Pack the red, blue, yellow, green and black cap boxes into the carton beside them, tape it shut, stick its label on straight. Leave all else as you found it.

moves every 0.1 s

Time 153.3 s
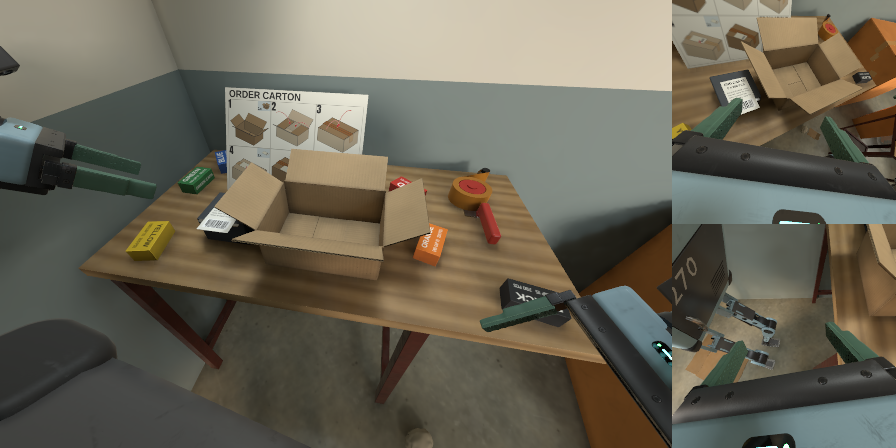C543 R543574267425566500495494600110e628576215 L428550328563564544566486426110e359571263

hold
R501500502505501501500 L497507510504499498500
R503500505512502502500 L492519526510497496497
R504499508517503501500 L490526536514496495500
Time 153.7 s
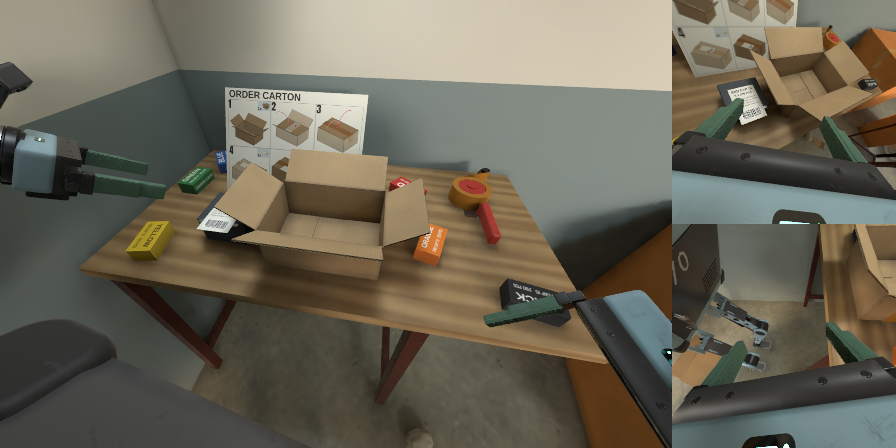C543 R544574269424564509497482598110e628576212 L426555335564556552568490427107e360577261

R504498512519503501500 L492528540516495494495
R504498515518503500500 L498527542515495495500
R504497517518503499500 L505525543514495496493
R505495520519503499500 L516519539510495499500
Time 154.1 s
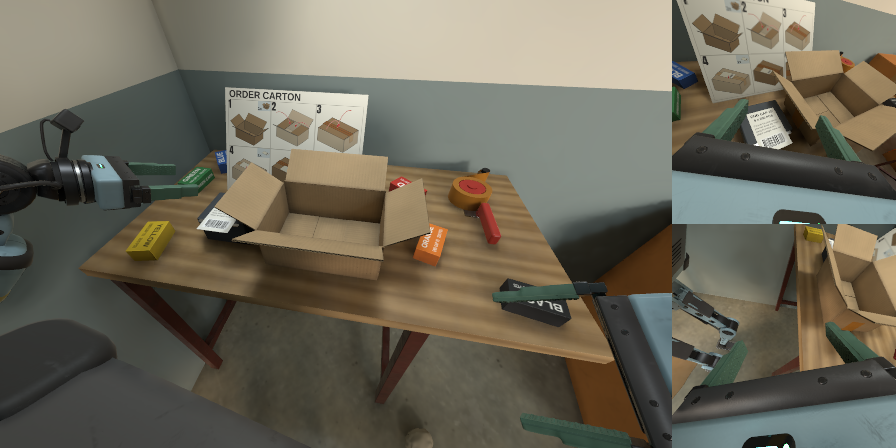C543 R545573275425560528501459591110e629576206 L426565351564540565572499430095e366589259

R505494522518503498500 L529511532505496501495
R505493523517503497500 L538502522500498503500
R505492524516503497500 L541495513496499505500e500473537
R505492523515503496500 L540490505494500506500e500466539
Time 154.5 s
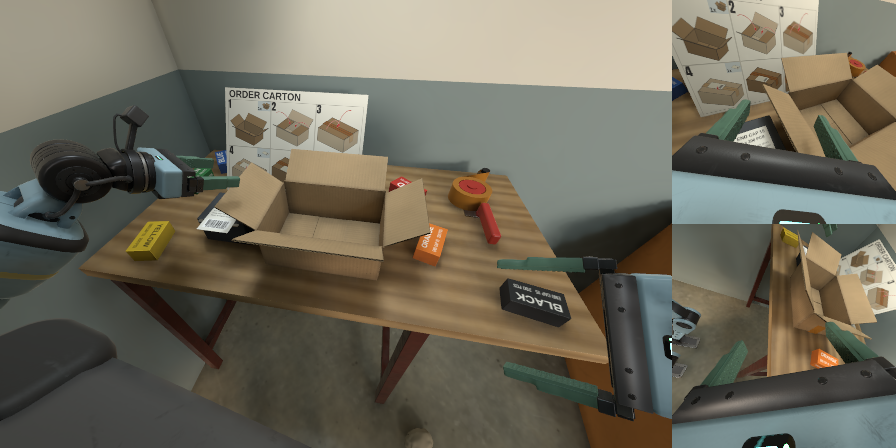C543 R548569286429552548503434575110e628578206 L443567362560544567574503433090e367583271

R505492522514502496500 L535489500493500506500e503467536
R505492521512502496500 L530489497492500506500e515484536
R506491523512502496500 L531487496491501506497e531503541
R506489526514502495500 L536487494490502506500e547511547
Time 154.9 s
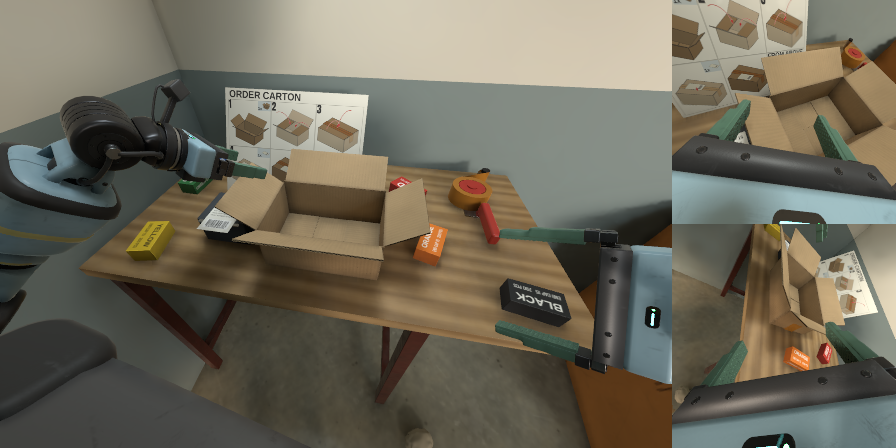C543 R550566296434546559499421561110e627580210 L457562360555557560573501432087e374576288

R507488527514502495500 L536485493490502506500e548504545
R505493516508501497500 L522490495494501504500e529497527
R502498505503501499500 L507496497
hold
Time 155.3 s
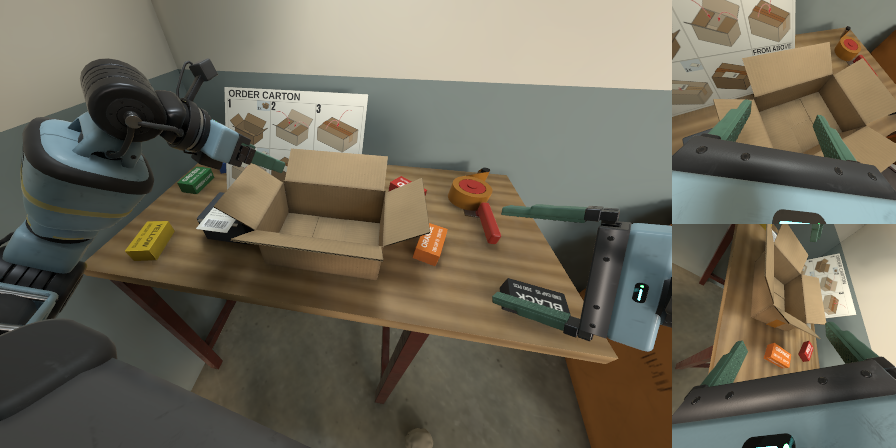C543 R552563302437542565497415552110e626581213 L465559358553564555572500431087e387577300

hold
hold
hold
hold
hold
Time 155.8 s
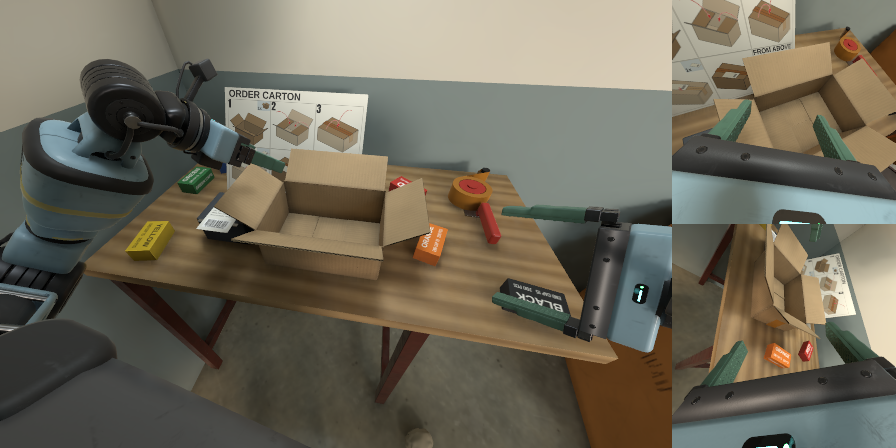C543 R552563302437542565497415552110e626581213 L465559359553564555572500431087e387577300

B505500506
B516499521
B529499537
B536499545
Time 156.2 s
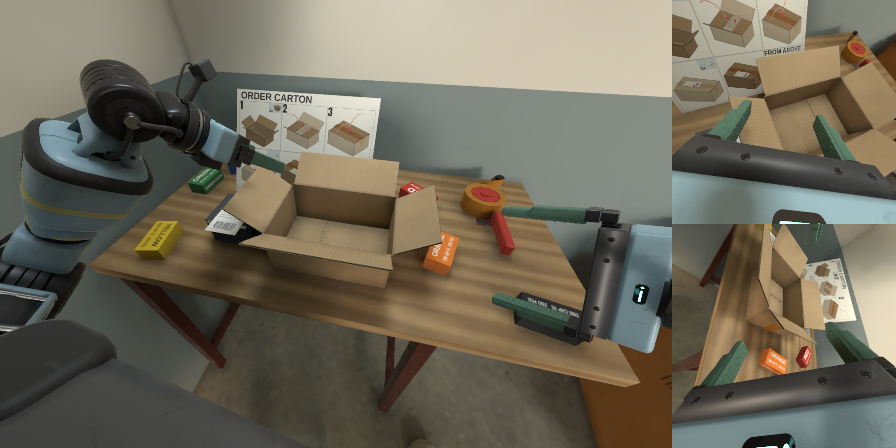C543 R552563302437542566497414552110e626581214 L465558359553564556572500431087e387577301

B533499541
B521499527
hold
hold
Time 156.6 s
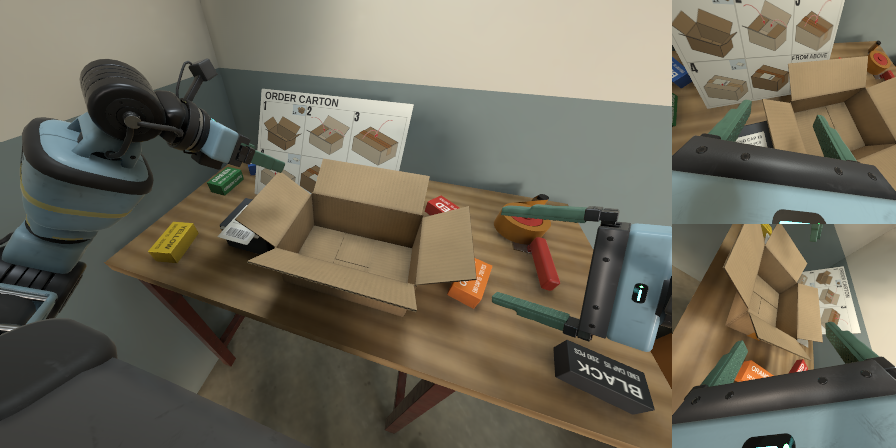C543 R552563301437542565497415552110e625581212 L465559358553564555572500431087e387576299

hold
R500500500
hold
hold
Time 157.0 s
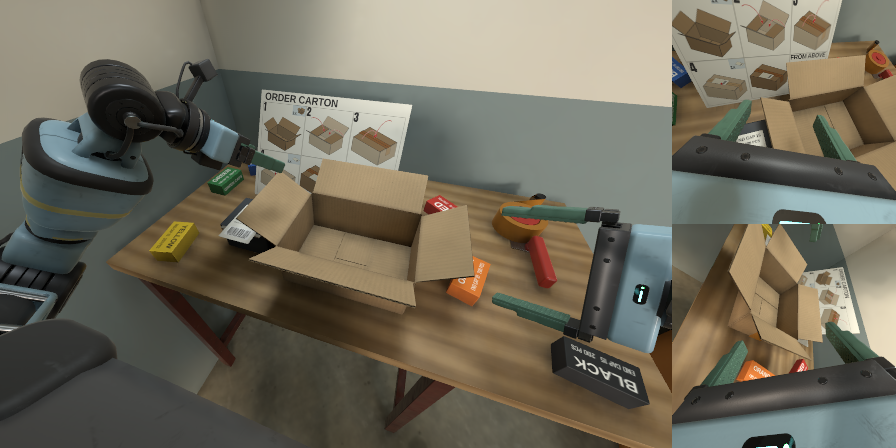C543 R552563301437542565497415552110e626581213 L465559358553564555572500431087e387577299

hold
R500500500
hold
hold
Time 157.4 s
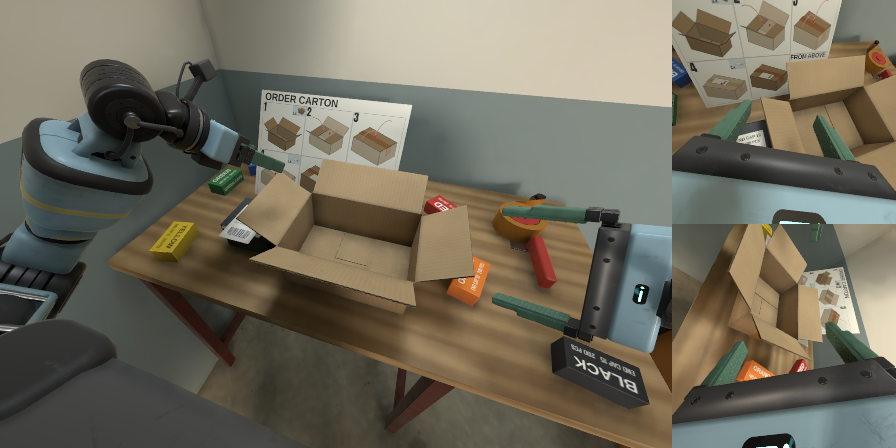C543 R552563301437542565497415552110e626581213 L465559359553564555572500431087e387577300

R505492516507501496500 L488503498503496494500
R511485533514502493497 L475504495506492489500
R511481538516502491500 L464499491504490490500
R511479535516503491500 L458492487500488492500e472502467
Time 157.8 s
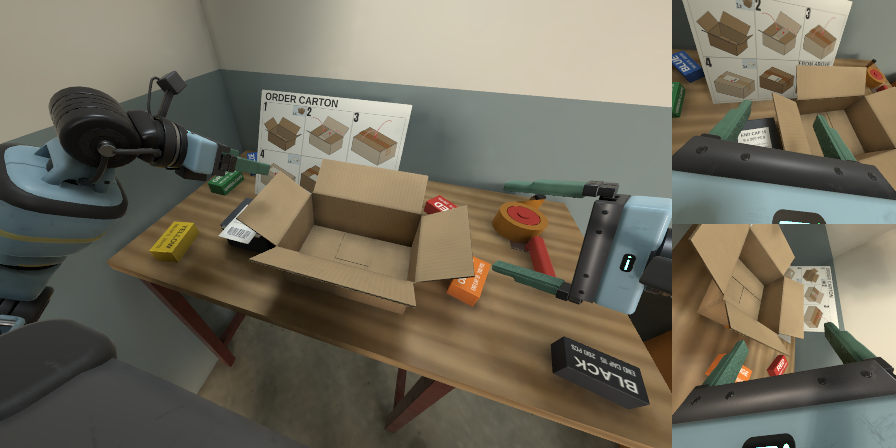C543 R555557312442536573490408538107e624581220 L455559356554555564578494438087e377580289

R512478533516503490500 L454493485496488496500e476499470
R512478532516503490500 L451499486494488499500e481500473
R511478528515503489500 L449506489492489501500e486503476
R510480521515503489500 L449513490491489503500e491507478
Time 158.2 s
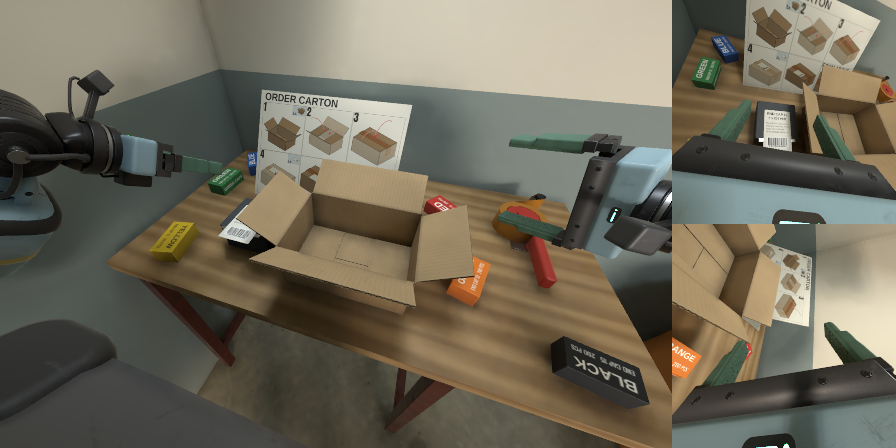C543 R560548326450526583476404516107e621579229 L434558351544558568588488454087e369581276

R510480516515503489500 L450519492490489505500e495509481
R509482513514503489497 L452526494490489505500
R508483511514502488500 L456533497489489506500
R508483510514502487500 L460538499489489507500
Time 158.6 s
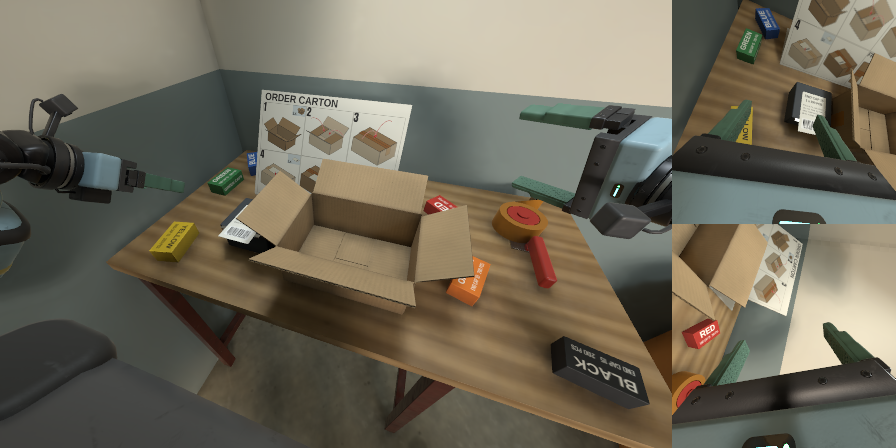C543 R564539332457515589460408496104e621578231 L413569348529570565595489470087e367585268

R508483508513503488500 L466541502490490507500
R507483507513503488500 L471545504490490508500
R506483507513502487500 L479548506490491508500
R506485506512502487500 L486546507491492507500
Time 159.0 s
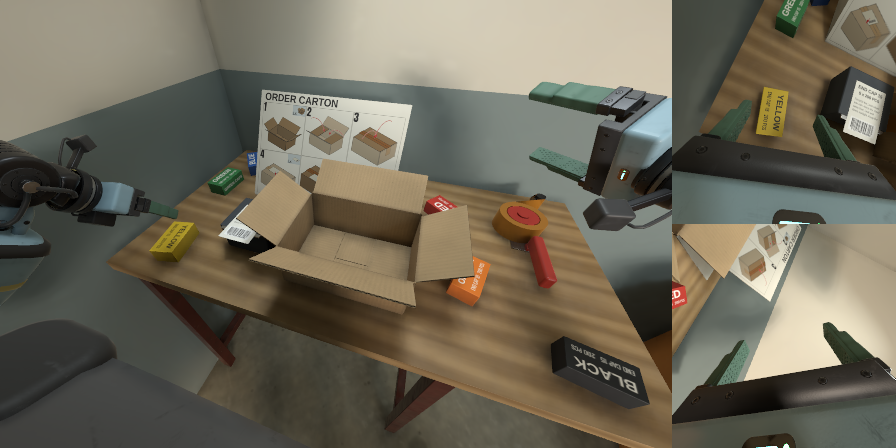C543 R567533335462506592445418483104e621576233 L402586350513580558599496484087e366587262

R504491503507502492500 L492528505494494505500
L497509502
L500500500
hold
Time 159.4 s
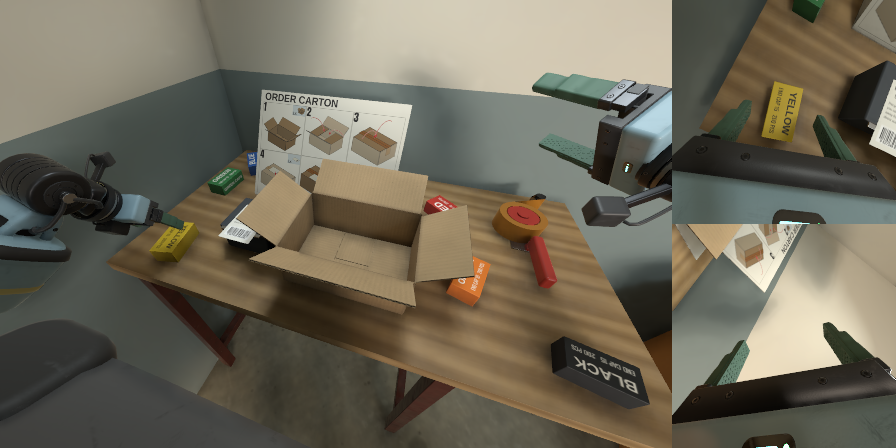C543 R568530336464502593437426477104e621575233 L399596352505585553600500491087e366587263

R500499500501500499500 L501502500500500500497
R502494502506500494500 L501513503500501500500
R504488503510501489497 L501524505500501500495
R505485503512502487500 L501529506e507513494
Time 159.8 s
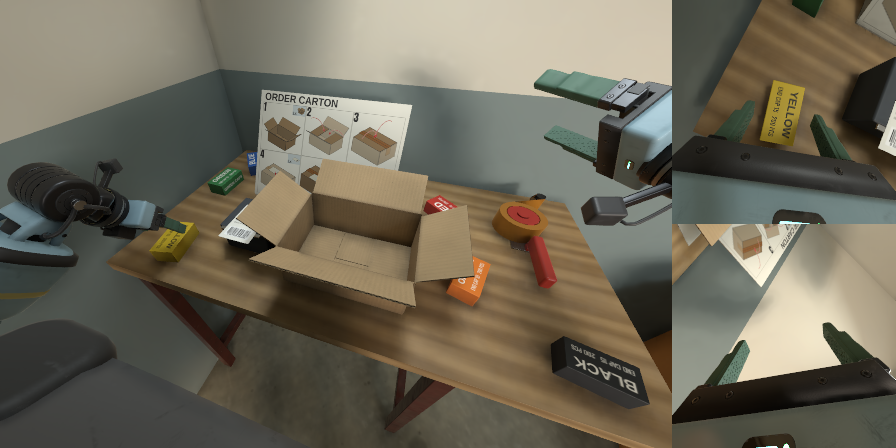C543 R569528337465499593432432473103e622574233 L399599352505585552600500490079e367589261

R505485503512503486500 L501528506500501500493e508513495
R504487502511503486500 L501524505
R503488501511502486500 L501519504500500500479
R503488499512502485500 L500510502
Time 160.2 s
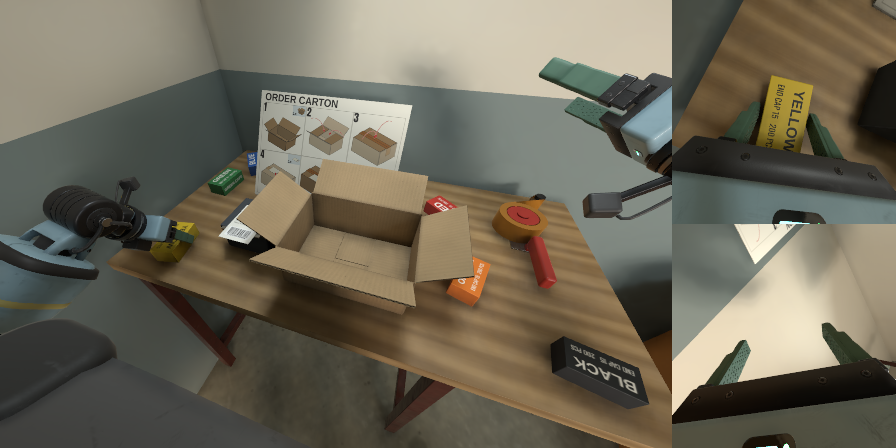C543 R571521338467488594417456465101e623572233 L400612355505585552599500490058e369593260

R503490499511502486500 L500503501
R501494500506501492500
hold
hold
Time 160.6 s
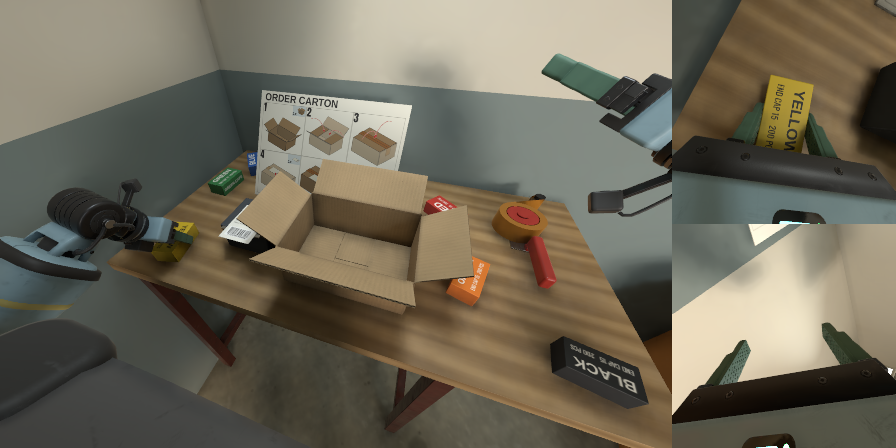C543 R572518338467483593412471463101e624571232 L400612355506585552599500490054e369593260

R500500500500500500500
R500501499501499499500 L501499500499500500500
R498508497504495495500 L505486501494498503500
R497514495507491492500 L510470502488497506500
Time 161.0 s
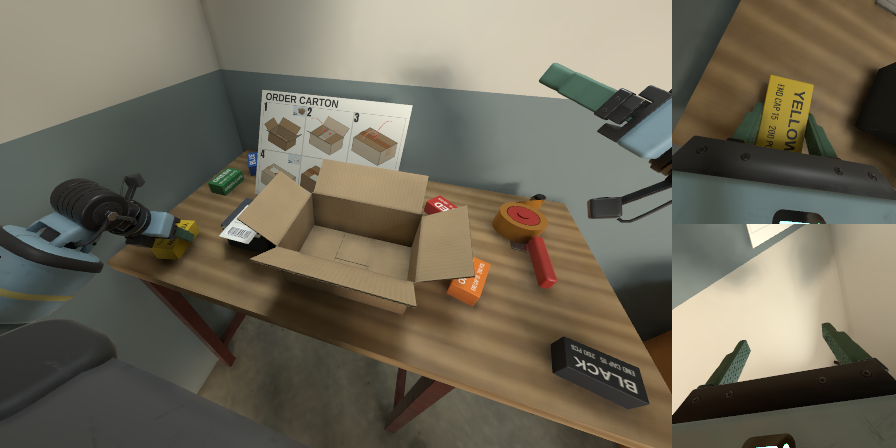C543 R571520337461481590412477458101e625570230 L401608356502588547600502491054e369591263

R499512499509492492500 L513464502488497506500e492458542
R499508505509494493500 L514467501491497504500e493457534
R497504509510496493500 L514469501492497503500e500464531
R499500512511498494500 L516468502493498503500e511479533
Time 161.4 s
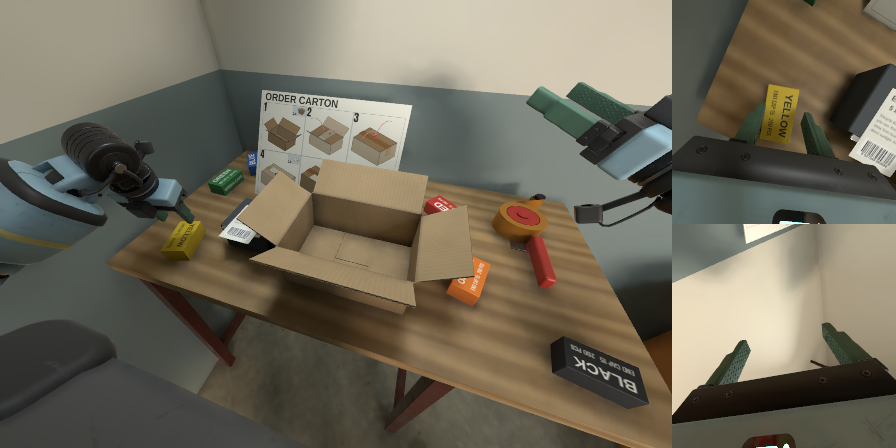C543 R570523339452473583414494449101e629562227 L407594356493594534600509495051e367574280

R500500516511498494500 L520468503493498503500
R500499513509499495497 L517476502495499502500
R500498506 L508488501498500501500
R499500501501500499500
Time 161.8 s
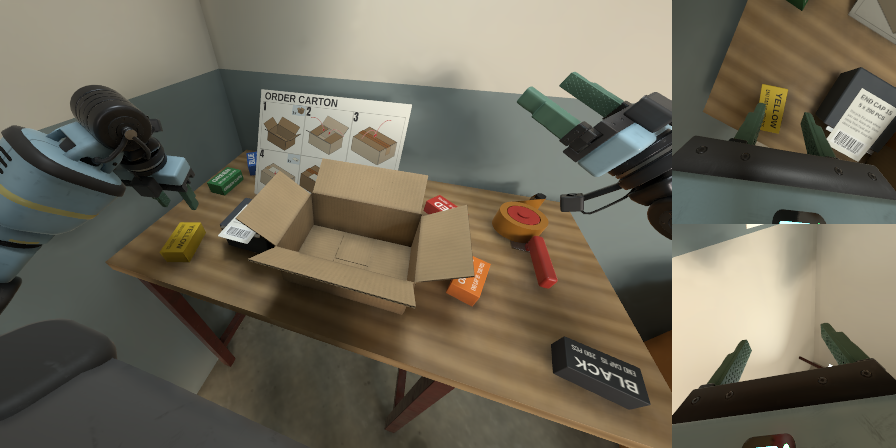C543 R570523343449467580415504447098e628557230 L412586356490596528599511496051e374571290

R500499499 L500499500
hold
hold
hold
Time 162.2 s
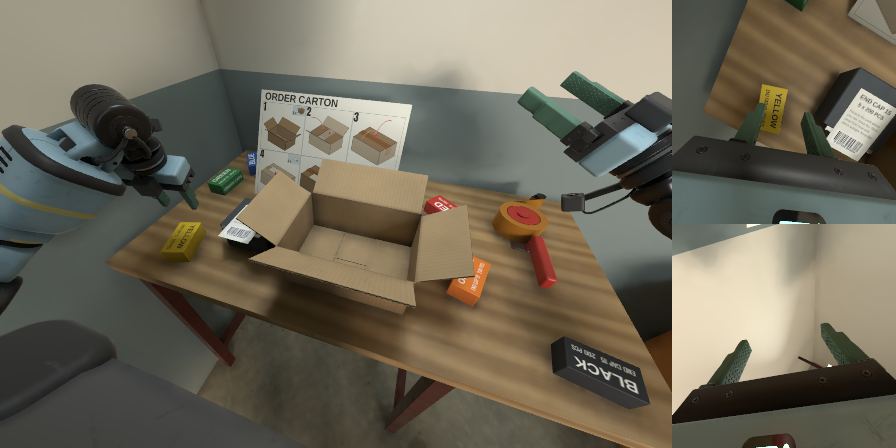C543 R570523343449467580415505447098e628557230 L412586356491596528599511496051e374571290

R502503495505500494494 L504499501504501494500e491495492
R505506490511500489500 L509497503508503489500e483490484
R507505488513500487500 L513492503509503487500e482487483
R507505488513500487500 L517489504509503486508e484486485
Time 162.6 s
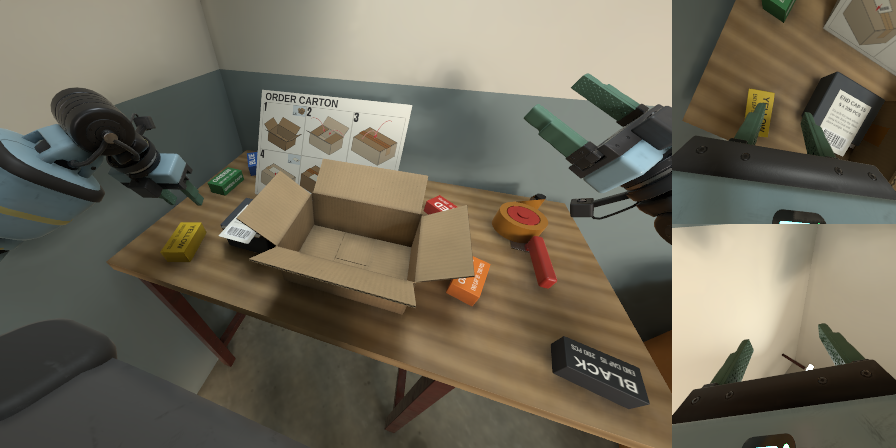C543 R572525339444464574417526450092e630554227 L417583358506592538600496493053e369568286

R506503487513500487500 L520486504510503486500
R506501486513500487500 L520484503510502487512
R506499486513500487500 L516483500511501487500
R506498486513499487500 L509485496511500489512e490505481
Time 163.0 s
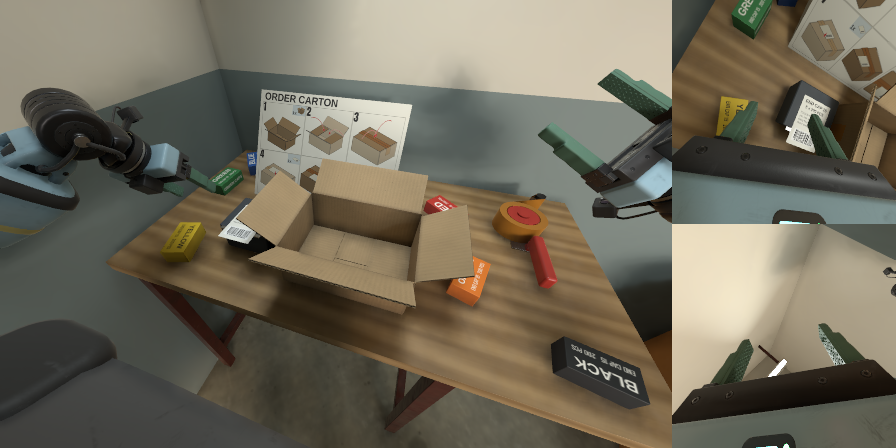C543 R575525333436462567425551458092e632553223 L424576358525582552597478488078e365566280

R505496485513499488500 L492498489507499496500e495519479
R505495485512499489500 L476513485503497502505e499530476
R504495484512499488500 L468525486501495507500e499528474
R503494483513499488500 L465532488498495511500e498521476
